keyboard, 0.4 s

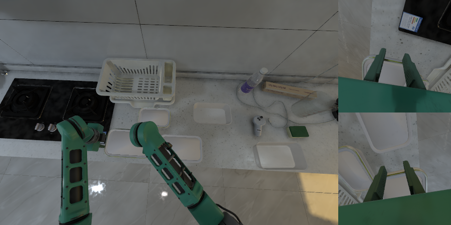R -76 693 96, 2 100 0, -6 0 -100, 41. L -326 687 111, -3 100 1, 5 -1 100, 42. Base. Camera 1637, 0 93 36, 100 0 0

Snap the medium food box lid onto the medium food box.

L> x1 B 10 -91 -0.2
